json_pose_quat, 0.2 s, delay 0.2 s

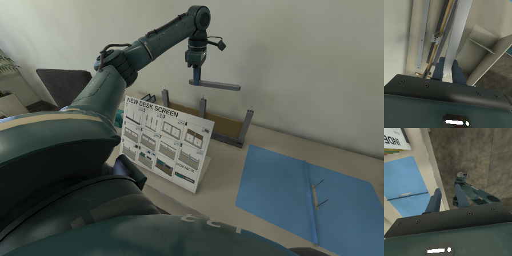R 276 -371 290, 0 -1 -100, -96 -28 0, 34. L 534 409 327, 2 1 -100, -90 -43 -3, 19. Base. Head 41 42. Camera 93 55 571, 56 49 -67, 66 -76 0
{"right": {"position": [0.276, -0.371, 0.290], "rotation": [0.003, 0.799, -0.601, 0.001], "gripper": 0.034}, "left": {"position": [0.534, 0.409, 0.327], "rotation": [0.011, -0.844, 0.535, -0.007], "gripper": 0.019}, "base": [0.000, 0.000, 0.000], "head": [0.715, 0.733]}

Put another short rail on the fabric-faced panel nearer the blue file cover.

{"left": {"position": [0.592, 0.372, 0.273], "rotation": [0.022, -0.792, 0.609, 0.024], "gripper": 0.010}}
